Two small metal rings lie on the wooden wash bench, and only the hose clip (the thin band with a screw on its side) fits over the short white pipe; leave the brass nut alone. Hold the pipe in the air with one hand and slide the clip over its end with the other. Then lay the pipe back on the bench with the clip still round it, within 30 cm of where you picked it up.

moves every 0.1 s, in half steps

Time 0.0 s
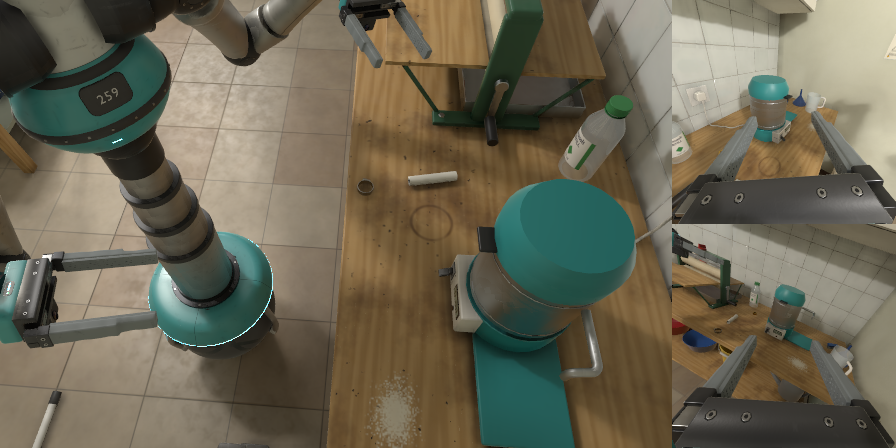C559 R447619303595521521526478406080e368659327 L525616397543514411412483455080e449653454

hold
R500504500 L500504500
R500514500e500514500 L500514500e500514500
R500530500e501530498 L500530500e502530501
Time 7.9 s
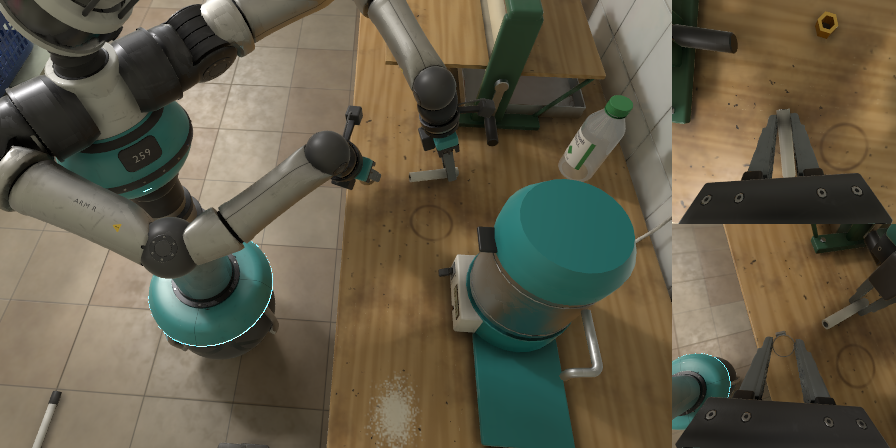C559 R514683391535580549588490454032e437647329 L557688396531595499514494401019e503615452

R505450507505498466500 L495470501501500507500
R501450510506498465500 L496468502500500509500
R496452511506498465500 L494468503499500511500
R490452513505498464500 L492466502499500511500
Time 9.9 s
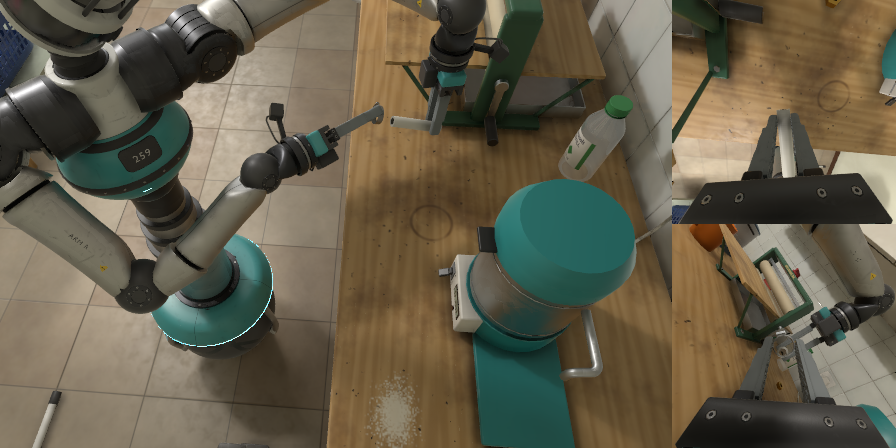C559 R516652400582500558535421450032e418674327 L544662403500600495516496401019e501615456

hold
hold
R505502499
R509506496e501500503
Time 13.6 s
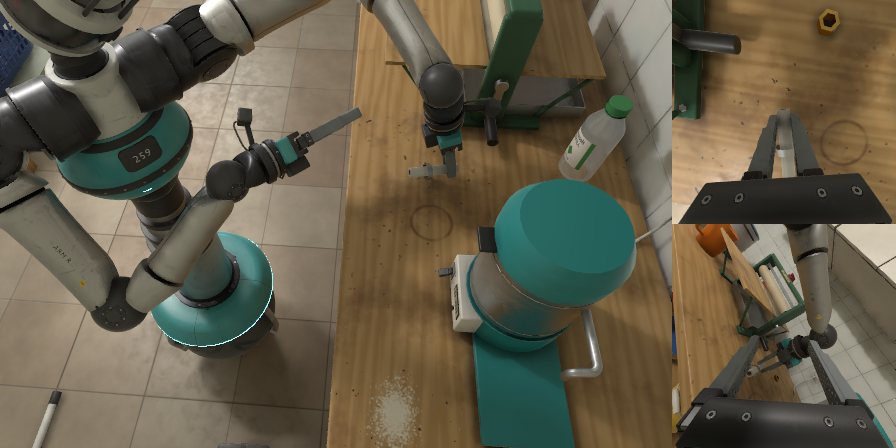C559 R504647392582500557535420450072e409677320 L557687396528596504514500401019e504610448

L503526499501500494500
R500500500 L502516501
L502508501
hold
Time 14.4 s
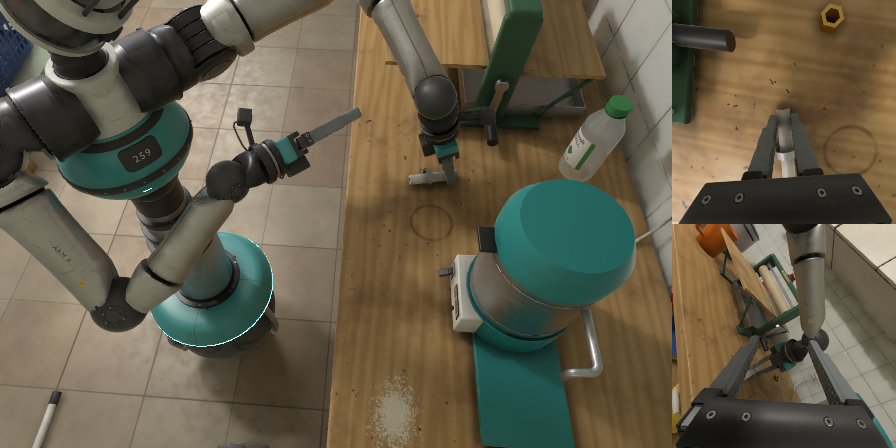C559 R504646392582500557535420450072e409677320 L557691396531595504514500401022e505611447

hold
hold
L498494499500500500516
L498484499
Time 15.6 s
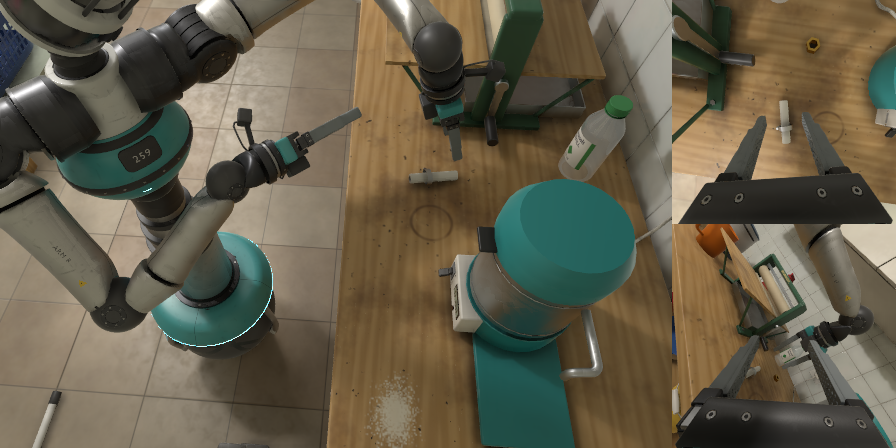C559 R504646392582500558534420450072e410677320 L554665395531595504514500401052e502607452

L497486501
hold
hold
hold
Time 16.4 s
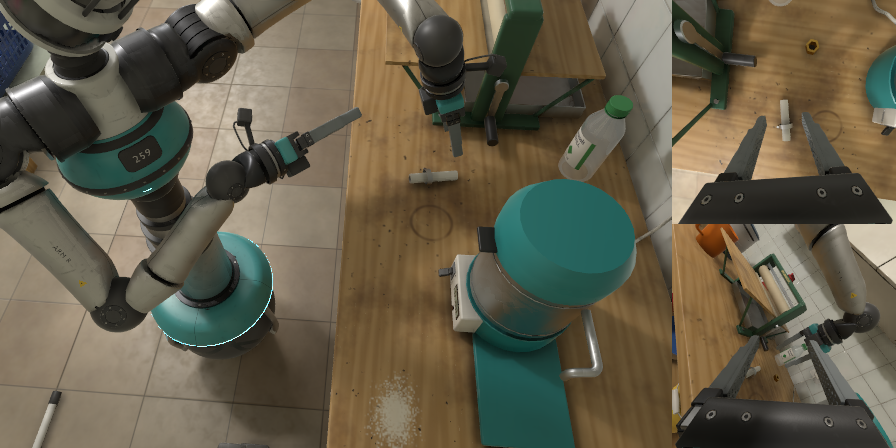C559 R504647392582500557535420450072e410677320 L553663395531595505514500401052e501606452

hold
hold
hold
hold
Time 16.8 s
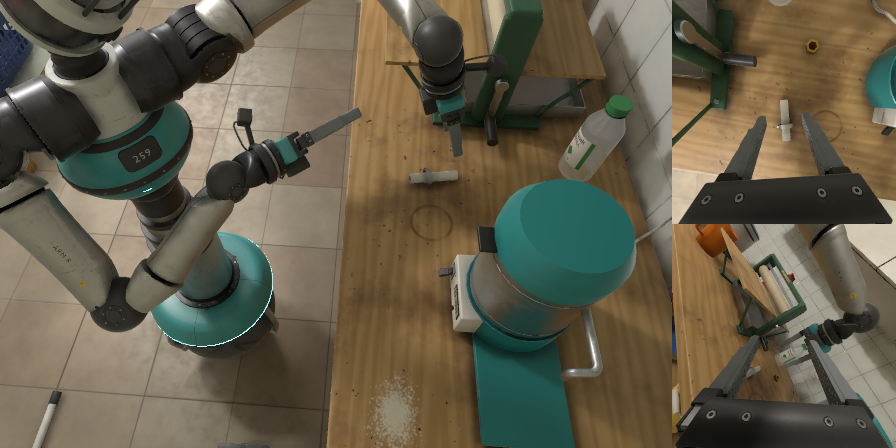C559 R504647392582500557535420450072e410677320 L553663395531595505514500401052e501606452

done
